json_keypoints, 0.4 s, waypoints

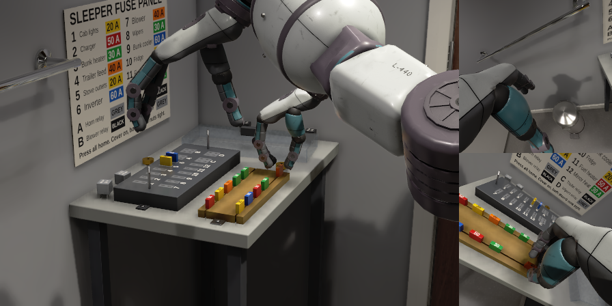R 509 -462 871, 0 0 -100, 91 -41 0, 22, tips 22 37 153, 34 78 154, 9 79 154. L 681 5 1100, 0 0 -100, -100 0 0, 119, tips 21 13 152, 30 -130 154, 6 -130 154. Base. Camera 625 1117 1408, 0 -95 -31, -100 1 -1
{"right": {"points": [508.9, -461.3, 990.7, 490.0, -453.3, 870.6, 528.1, -470.2, 870.7], "thumb": [21.6, 36.6, 153.0], "index": [33.6, 78.2, 154.4], "middle": [9.0, 79.1, 154.4]}, "left": {"points": [681.4, 4.9, 1219.7, 611.9, 4.9, 1099.7, 750.9, 4.9, 1099.7], "thumb": [21.4, 13.5, 151.9], "index": [30.0, -129.6, 153.6], "middle": [5.8, -130.1, 154.5]}, "base": [0.0, 0.0, 0.000]}

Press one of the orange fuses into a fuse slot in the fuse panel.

{"right": {"points": [508.5, -460.2, 980.3, 492.1, -453.1, 860.2, 525.6, -467.9, 860.4], "thumb": [22.1, 41.9, 151.8], "index": [33.0, 77.0, 153.9], "middle": [9.0, 75.4, 153.3]}, "left": {"points": [681.1, 4.5, 1220.1, 611.7, 4.6, 1100.0, 750.7, 4.5, 1100.1]}, "base": [0.0, -0.1, -0.001]}
